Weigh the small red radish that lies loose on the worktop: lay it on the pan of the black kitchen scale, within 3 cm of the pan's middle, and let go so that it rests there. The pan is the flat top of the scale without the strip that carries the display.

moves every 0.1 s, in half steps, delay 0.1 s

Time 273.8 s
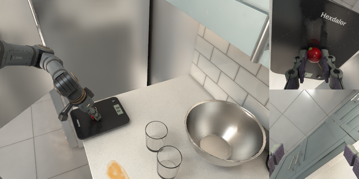C542 R459654235500600500538500592106e388625265 L452669397523594526426500567026e392631447

L498498501500500500518
hold
hold
hold
L496496501
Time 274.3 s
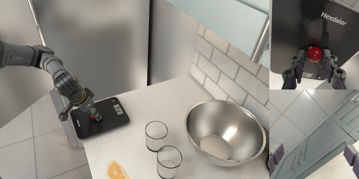C542 R459654235500600500538500592106e388625265 L452669397523594526426499567044e392631447

hold
L496488501500500500532
L496476501
L500452498500502498500
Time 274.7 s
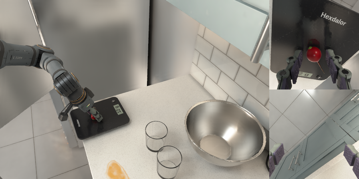C542 R459654235500600500538500592106e388625265 L452669397523594525426499567049e392631448

L507426489497502497500
L518408478491504494500
L529400466484504492500
L532408463482506489500
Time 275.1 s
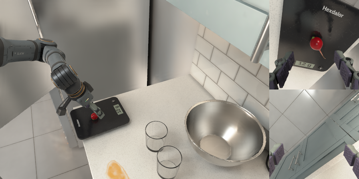C542 R459654235500600500538500592106e388625265 L453659395524594524427502568076e398623450

L529424466482506489500
L519446474488506491500
hold
L501486494
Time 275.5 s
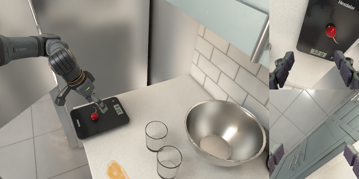C542 R459654235500600500538500592106e388625265 L458646390530594514429512570076e404618449

hold
hold
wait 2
L496498501
hold
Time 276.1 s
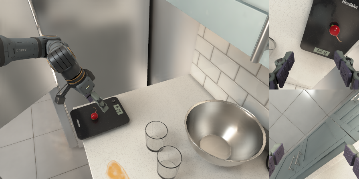C542 R459654235500600500538500592106e388625265 L459645389531594513430514570076e404619448

hold
hold
hold
hold
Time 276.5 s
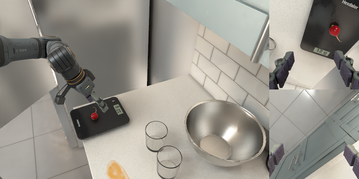C542 R459654235500600500538500592106e388625265 L459645389531594513430513570076e404620448

hold
hold
hold
hold
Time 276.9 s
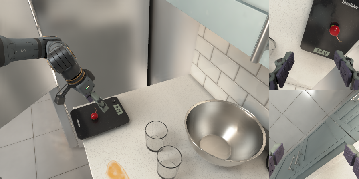C542 R459654235500600500538500592106e388625265 L459645389531594513430513570076e404620448

hold
hold
hold
hold
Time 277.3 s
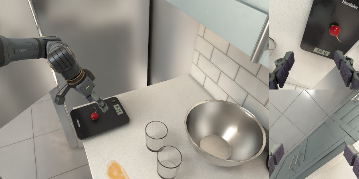C542 R459654235500600500538500592106e388625265 L459645389531594513430513570076e404620448

done
